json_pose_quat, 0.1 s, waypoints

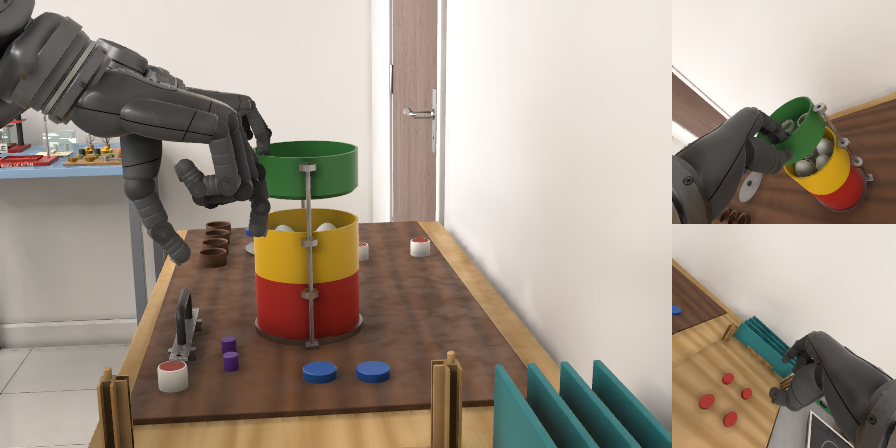R 522 -304 301, 25 4 -97, 95 17 26, 28, tips 15 17 124, 15 77 126, 7 44 74, -10 40 66, -22 39 59. L 543 249 256, 41 15 -90, -83 -35 -43, 0, tips 15 -41 123, 23 -53 125, 6 -54 125, -10 -43 56, -22 -42 51. Base. Camera 561 -924 456, 8 97 -24, 100 -8 -2
{"right": {"position": [0.522, -0.304, 0.301], "rotation": [0.084, 0.637, 0.760, 0.099], "gripper": 0.028, "thumb": [0.015, 0.017, 0.124], "index": [0.015, 0.077, 0.126], "middle": [0.007, 0.044, 0.074], "ring": [-0.010, 0.040, 0.066], "little": [-0.022, 0.039, 0.059]}, "left": {"position": [0.543, 0.249, 0.256], "rotation": [0.181, -0.813, 0.539, -0.129], "gripper": 0.000, "thumb": [0.015, -0.041, 0.123], "index": [0.023, -0.053, 0.125], "middle": [0.006, -0.054, 0.125], "ring": [-0.010, -0.043, 0.056], "little": [-0.022, -0.042, 0.051]}, "base": [0.000, 0.000, 0.000]}

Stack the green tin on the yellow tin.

{"right": {"position": [0.522, -0.303, 0.301], "thumb": [0.015, 0.018, 0.124], "middle": [0.007, 0.044, 0.073], "little": [-0.021, 0.039, 0.059]}, "left": {"position": [0.543, 0.249, 0.251], "rotation": [0.182, -0.812, 0.539, -0.130], "thumb": [0.023, -0.084, 0.093], "index": [0.018, -0.031, 0.113], "middle": [0.004, -0.030, 0.108]}}
